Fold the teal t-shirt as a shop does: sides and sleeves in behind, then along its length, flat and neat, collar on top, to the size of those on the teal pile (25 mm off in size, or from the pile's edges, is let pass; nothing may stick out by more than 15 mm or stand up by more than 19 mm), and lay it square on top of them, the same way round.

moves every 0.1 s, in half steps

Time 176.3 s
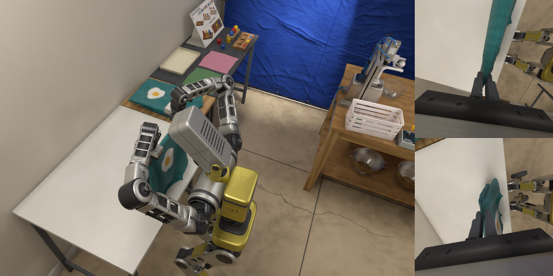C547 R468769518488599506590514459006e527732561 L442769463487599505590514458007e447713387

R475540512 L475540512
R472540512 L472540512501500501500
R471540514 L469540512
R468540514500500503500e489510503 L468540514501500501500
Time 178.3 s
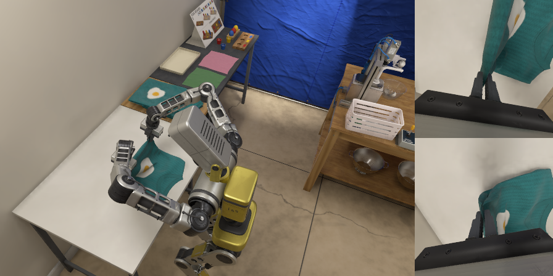C547 R431810535480598509589522459006e506746561 L405810480481598509589521459007e430735407

R469534515 L471534514
R471532514503500503500 L469534515502500504500
R471532514502500504500 L471534514
R471532514 L471532514
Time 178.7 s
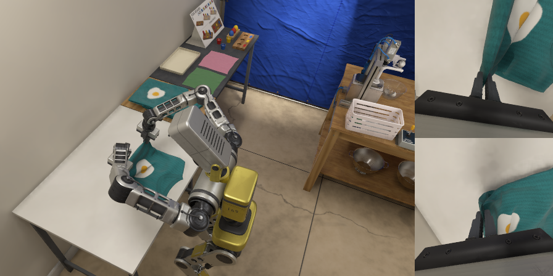C547 R424818538479597510588523459006e501750560 L399818482479597510588523459007e429741411

R471532514500500503500 L471530514501500501500
R472530512503500503500 L472530512502500504500
R475528512 L475528512
R475528512500500503500 L475528512
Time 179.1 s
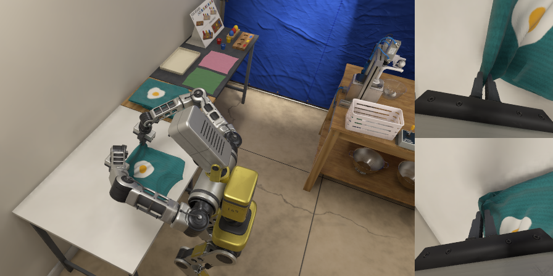C547 R418824541478597511588525460006e497753559 L393824485477597510588525460007e428747415

R475528512500500503500 L475528512503500503500
R476526511502500504500 L475528512
R476526511 L476526511
R476526511 L476524511500500503500
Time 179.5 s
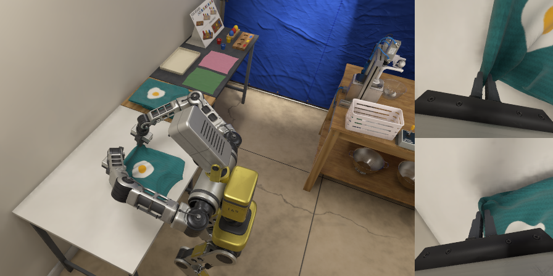C547 R413830543476596511588527460006e493757557 L388830488476596511588526460007e427754419

R476524511501500501500 L478524512
R479522511502500504500 L478524509502500504500
R480522509 L480522509
R480522509 L480520509
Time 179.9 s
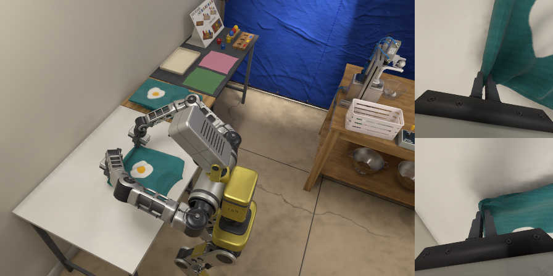C547 R409835545474596512587528460006e490761555 L383835490474596512587528460007e427759422

R482520508501500501500 L480520509501502501500
R482520508503500503500 L482520508
R483516509 L483518506502500504500
R485516508500500503500 L485516508
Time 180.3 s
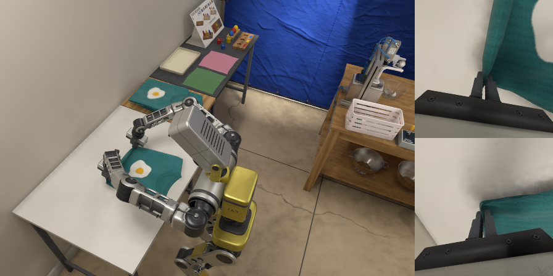C547 R405839547473595513587530460006e487764553 L379839491473595513587530460007e428764425

R485516508 L485518508
R486516506 L488516507501500501500
R492510503 L492510503
R496502502501500501500
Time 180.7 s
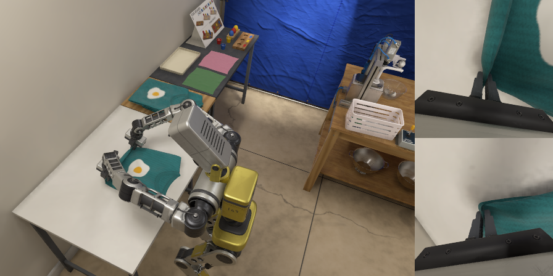C547 R402842548473595513587530460006e485766552 L377842493472595513586531460007e429768428

R499500501
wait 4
R500502500
hold
hold
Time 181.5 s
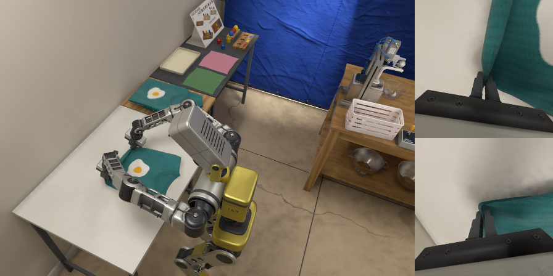C547 R402842548472595513587531461006e485766552 L377842493472595513586531460007e429768428

R500500500500500500510 L499500501500500500509
R500498500500500500528 L499498501500500500527
R499496501 L501496501
R500494500500500500518 L500494500500500500518
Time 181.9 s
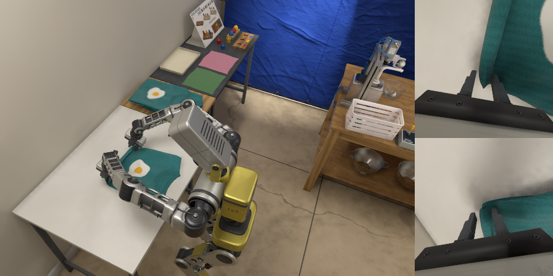C547 R402842548472595513587531461034e485766552 L376842493472595513586531460034e429768428

R500492500 L500492500
R500490500500500500514 L500490500500500500514
R500486500 L500486500
R501480499500502500500 L501480499
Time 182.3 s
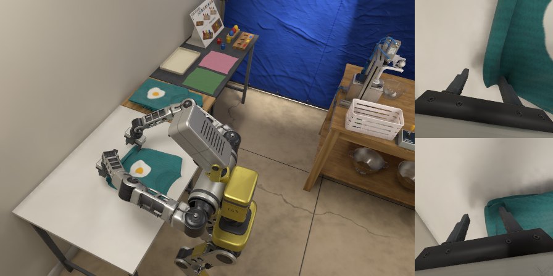C547 R402840548472595513586531461066e485765552 L376840493472595513586531460066e429767427

R507468498497506497500 L507468496497506500500
R516456498494510497497 L514456491494512497497
R521448498494514497500e520466511 L518448490493516496500
R524448498494516497497e519464509 L522448488493518496500
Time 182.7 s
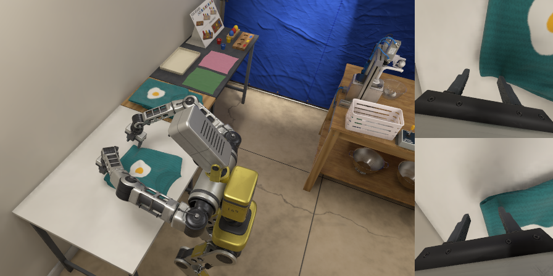C547 R405831548474596512584529454063e488760554 L379831491474596512583528453063e428760424

R525458499493518496500 L525460485493520496500
R530470500493520496500 L526474484491520497500
R533478500493522496500 L532488483491522497500e498472479
R537480502493524496500 L535492483494526497500e496474475
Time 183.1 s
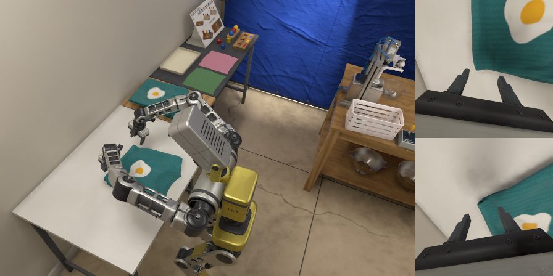C547 R411824548478597511577524441062e492755556 L385825488478597510576524439063e427753420

R542484501493528496500 L536494479494528497500e495478470
R544484503493530496500 L539496479493528496500e495482473
R545486504491530495500 L543496480491528495500
R547486506491530495500 L546498480491530495500
